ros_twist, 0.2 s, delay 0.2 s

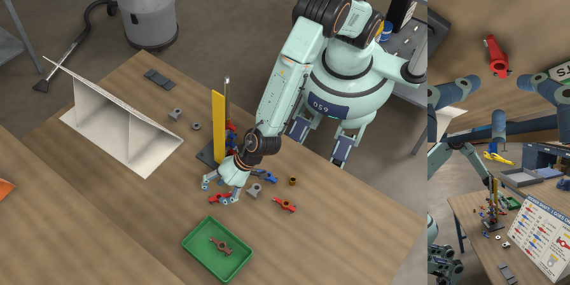R 534 -141 60, 29 -38 -88, 96 17 24, 49, tips 0 -32 147, 28 16 147, -28 16 146. Base. Camera 1076 217 1171, -49 -33 -80, -53 85 -2

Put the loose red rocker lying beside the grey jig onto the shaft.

twist: {linear: {x: 0.005, y: 0.009, z: 0.010}, angular: {x: 0.10, y: -0.24, z: -1.14}}
gripper: {position: 0.096}
thumb: {thumb_x: 0.000, thumb_y: -0.064, thumb_z: 0.001}
index: {index_x: 0.053, index_y: 0.032, index_z: 0.000}
middle: {middle_x: -0.056, middle_y: 0.032, middle_z: 0.000}
cmd_vel: {linear: {x: 0.000, y: 0.000}, angular: {z: 0.00}}
